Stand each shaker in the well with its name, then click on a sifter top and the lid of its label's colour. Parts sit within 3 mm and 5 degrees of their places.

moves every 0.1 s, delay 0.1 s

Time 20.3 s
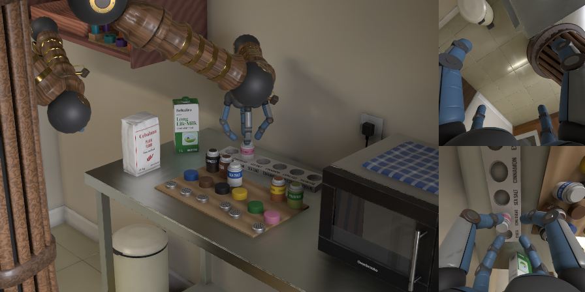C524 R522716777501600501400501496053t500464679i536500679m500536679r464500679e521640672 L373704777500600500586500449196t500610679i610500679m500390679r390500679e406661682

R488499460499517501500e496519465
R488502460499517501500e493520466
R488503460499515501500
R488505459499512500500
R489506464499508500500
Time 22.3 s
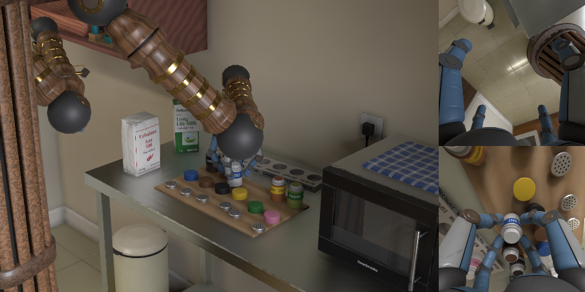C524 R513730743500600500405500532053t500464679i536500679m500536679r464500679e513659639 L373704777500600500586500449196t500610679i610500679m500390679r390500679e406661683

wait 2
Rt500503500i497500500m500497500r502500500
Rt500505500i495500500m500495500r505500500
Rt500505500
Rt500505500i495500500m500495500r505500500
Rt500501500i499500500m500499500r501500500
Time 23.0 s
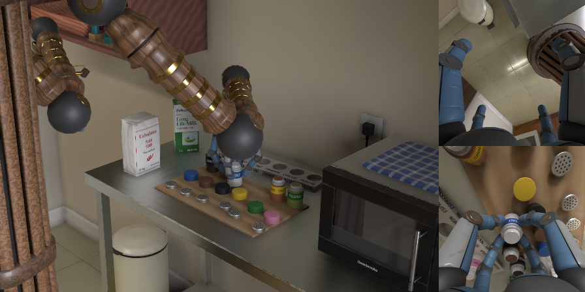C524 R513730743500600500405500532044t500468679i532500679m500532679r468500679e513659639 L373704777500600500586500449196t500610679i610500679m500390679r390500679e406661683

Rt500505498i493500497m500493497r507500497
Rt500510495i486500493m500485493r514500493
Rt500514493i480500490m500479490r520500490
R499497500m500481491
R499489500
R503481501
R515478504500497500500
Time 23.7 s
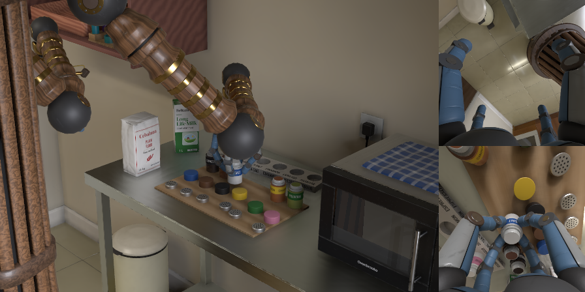C524 R514727743500600500405500532038t500471678i529500678m500529678r471500678e513659639 L373704777500600500586500449196t500610679i610500679m500390679r390500679e406661683

R528479510500493500500
R534487520500488500500
R532497531500484500500
R525501539500483499500e514473542
R518501543500483499500e509474547
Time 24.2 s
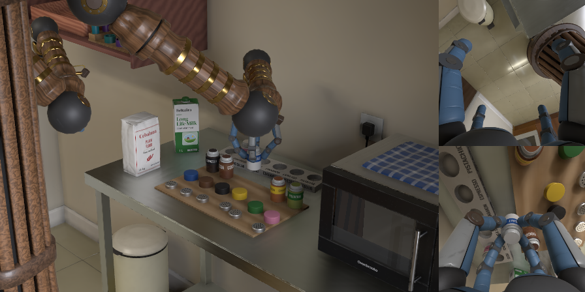C524 R529721755499600499401500512038t500471678i529500678m500529678r471500678e521649649 L373704777500600500586500449196t500610679i610500679m500390679r390500679e406661683

R513502544501485499500e502479548
R510503542501488499500e497483546
R507505531e494489536
R504506518501498499500 L499499499
R501504507
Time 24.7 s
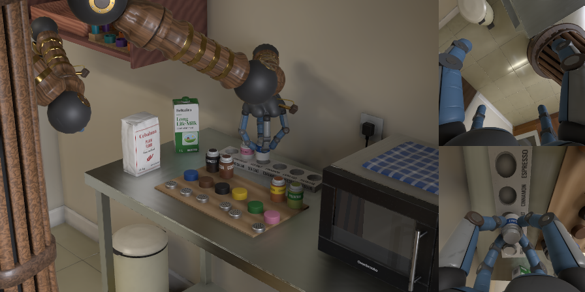C524 R536724776500600499400499491038t500471678i529500678m500529678r471500678e522638673 L373704777500600500586500449196t500610679i610500679m500390679r390500679e406661682

hold
hold
hold
R498503500
R498508501501500500500
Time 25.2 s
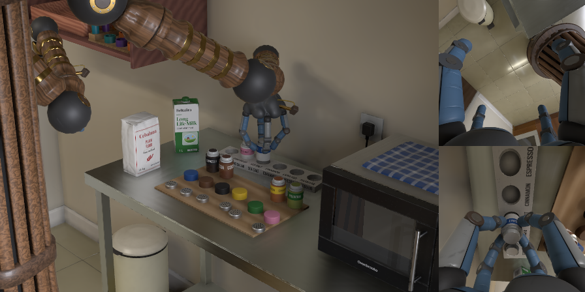C524 R537725777500600500400500491038t500471678i529500678m500529678r471500678e522637675 L373703777500600500586500449196t500610679i610500679m500390679r390500679e406661682

R499509500
R499508499
R498508499
R498506500
R499504500
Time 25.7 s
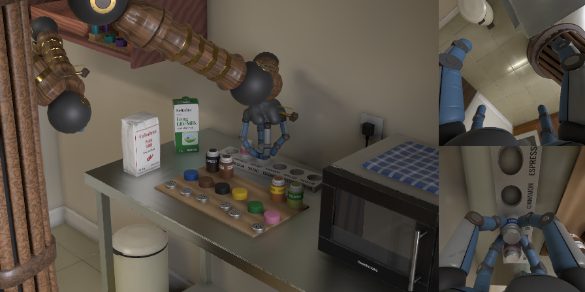C524 R536730777500600500400500491038t500471678i529500678m500529678r471500678e520639675 L373703777500600500586500449196t500610679i610500679m500390679r390500679e406661682

R499502500
R498502499
hold
hold
Rt500506497i491500496m500490496r509500496
Rt500499500i499500500m500499500r501500500
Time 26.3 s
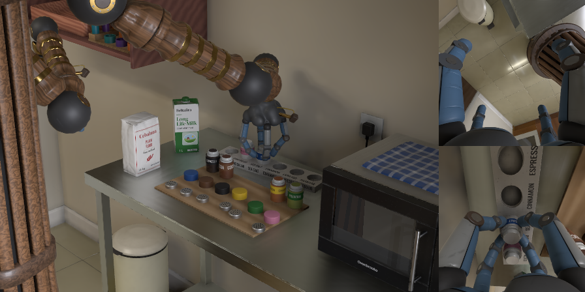C524 R536731777500600500400500491039t500471678i529500678m500529678r471500678e520640676 L373703777500600500586500449196t500610679i610500679m500390679r390500679e406661682

R499501500i501500500m500501500r499500500
Rt500499500i501500500m500502500r498500500
Rt500498500i502500500m500502500r498500500
R498500499t500497500i502500500m500502500r497500500
Ri502500500m500502500
Ri502500500m500503500
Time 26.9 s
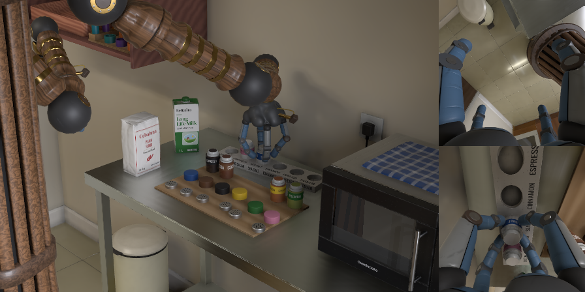C524 R536732777500600500400500491045t500467678i532500678m500532678r468500678e519640676 L373704777500600500586500449196t500610679i610500679m500390679r390500679e406661682

R499497499t500498500i503500500m500503500r498500500
R499496499t500497501i503500501m500503501r497500501
R499491499i503500501
R498485499
R495474496m500501500
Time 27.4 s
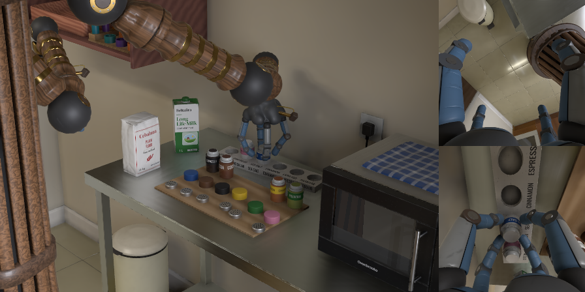C524 R536729777500600500400500491052t500464679i535500679m500536679r464500679e520640675 L373703777500600500586500449196t500610679i610500679m500390679r390500679e406661682

R489467493r499500500e509492492
R476474485499502500500e507499485
R465486476499504500500e502510478
R460494472499505500500
R459496473499506501500
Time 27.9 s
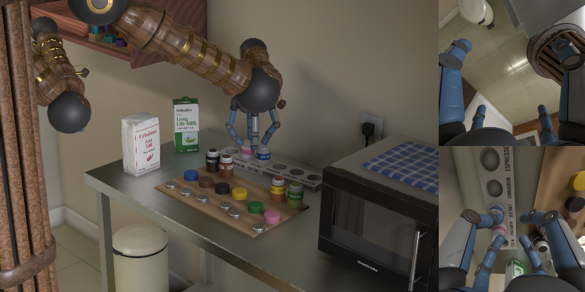C524 R525717769501600501400501495053t500464679i536500679m500536679r464500679e524640666 L373703777500600500586500449196t500610679i610500679m500390679r390500679e406661682

R460499475499505501500
R465501477499503501500
R474504483
R484505489
R491504495
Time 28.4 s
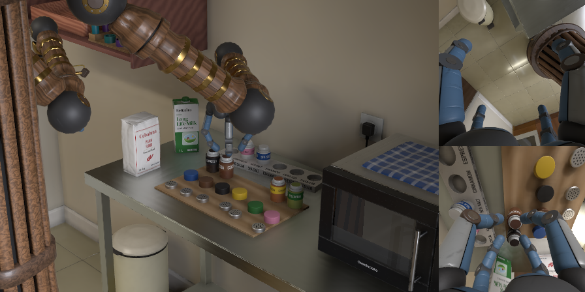C524 R508718757501600500400501501053t500464679i536500679m500536679r463500679e520649654 L373703777500600500586500449196t500610679i610500679m500390679r390500679e406661683

hold
hold
hold
R499508499
R499517499
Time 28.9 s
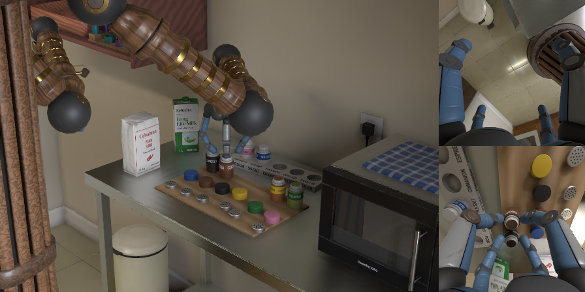C524 R507719757500600500400500501053t500464679i536500679m500536679r463500679e519650653 L373703777500600500586500449196t500610679i610500679m500390679r390500679e406661683

R498521500
R499521500
R499515500e498502501
R499508499
R499503499
